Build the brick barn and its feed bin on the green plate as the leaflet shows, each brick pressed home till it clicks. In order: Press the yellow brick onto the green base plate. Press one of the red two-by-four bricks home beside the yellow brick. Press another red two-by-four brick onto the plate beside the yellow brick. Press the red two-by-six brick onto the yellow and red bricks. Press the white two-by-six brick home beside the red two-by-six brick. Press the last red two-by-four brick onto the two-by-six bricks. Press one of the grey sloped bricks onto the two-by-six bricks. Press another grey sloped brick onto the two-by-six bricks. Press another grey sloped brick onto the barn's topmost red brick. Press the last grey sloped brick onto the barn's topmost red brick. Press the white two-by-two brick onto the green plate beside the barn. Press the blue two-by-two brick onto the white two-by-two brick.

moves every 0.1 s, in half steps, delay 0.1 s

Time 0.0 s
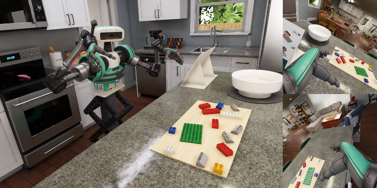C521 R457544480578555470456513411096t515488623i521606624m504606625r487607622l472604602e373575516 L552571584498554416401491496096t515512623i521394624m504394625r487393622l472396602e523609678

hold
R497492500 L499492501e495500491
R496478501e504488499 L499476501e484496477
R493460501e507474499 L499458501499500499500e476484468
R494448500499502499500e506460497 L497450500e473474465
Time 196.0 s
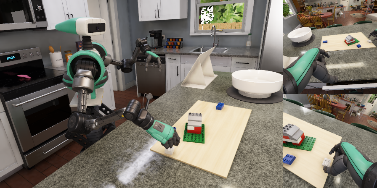C521 R522621424520591536588500452030t515516624i515577625m507543574r490540566l478539560e422608453 L514578562484587454405500532051t515498624i515408625m506457574r490460566l479461560e464588651

R500528500
R500520500
R499510501
hold
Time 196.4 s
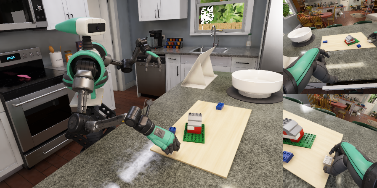C521 R522627424520591536588500452030t515516624i515577625m507543574r490540566l478539560e421610455 L514578562484587454405500532051t515498624i515408625m506457574r490460566l479461560e464588651

R500500500
hold
Rt500503500i500498500
R500498500t500505500i500496500
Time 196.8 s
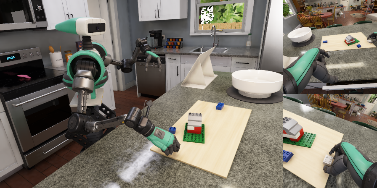C521 R522628424520591536588500452030t515516624i515577625m507543574r490540566l478539560e421610455 L514578562484587454405500532051t515498624i515408625m506457574r490460566l479461560e464588651

Rt500505500
Rt500505500i500496500
Rt500504500i500496500
Rt500504500
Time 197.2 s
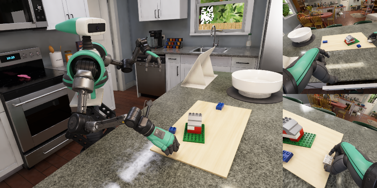C521 R522627424520591536588500452022t515521624i515573625m507543574r490540566l478539560e421610455 L514578562484587454405500532051t515498624i515408625m506457574r490460566l479461560e464588651

Rt500504500i500496500
Rt500504500i500496500
Rt500504500
Rt500507499i500494499l501500499
Rt502523493i503478493m500500497r500501498l501501498
Rt504537484i506464484r500500497l501500497
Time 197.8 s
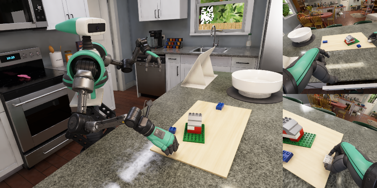C521 R522627424520591536588500452015t515526625i515569625m507543574r490540566l479539560e421610455 L514578562484587454405500532051t515498624i515408625m506457574r490460566l479461560e464588651

Rt505541480i507460480m500500497r500500497
Rt505541480i508459479m500500497r500500497l500500497
R500496500m500500497r500500497
R501478501m500500497r500500497l501501498
